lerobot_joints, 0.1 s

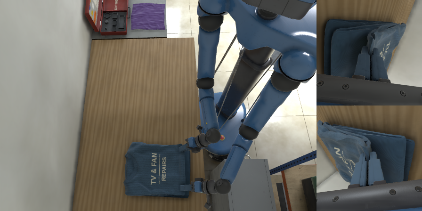R joints -51 21 81 -41 -93 -5, 513 84 87, 57 -34 -75, -55 51 -66, 7. L joints 18 17 80 48 -72 -156, 653 237 84, 59 -55 -59, 43 -40 81, 7. Torso joints 685. Base. Camera 802 272 1499, -24 -31 -92, -75 66 -3
{"right_j1.pos": -50.9, "right_j2.pos": 21.1, "right_j3.pos": 80.9, "right_j4.pos": -41.2, "right_j5.pos": -93.3, "right_j6.pos": -5.1, "right_grip.pos": 7, "left_j1.pos": 18.2, "left_j2.pos": 17.4, "left_j3.pos": 79.5, "left_j4.pos": 48.3, "left_j5.pos": -71.5, "left_j6.pos": -156.4, "left_grip.pos": 7, "t1.pos": 684.9, "forward.pos": 0.0, "left.pos": 0.0, "turn_left.pos": 0.0}

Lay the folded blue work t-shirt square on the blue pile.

{"right_j1.pos": -51.4, "right_j2.pos": 21.0, "right_j3.pos": 80.6, "right_j4.pos": -41.2, "right_j5.pos": -93.3, "right_j6.pos": -4.4, "right_grip.pos": 6, "left_j1.pos": 18.7, "left_j2.pos": 17.0, "left_j3.pos": 79.6, "left_j4.pos": 48.7, "left_j5.pos": -71.4, "left_j6.pos": -157.3, "left_grip.pos": 7, "t1.pos": 684.9, "forward.pos": 0.0, "left.pos": 0.0, "turn_left.pos": 0.0}
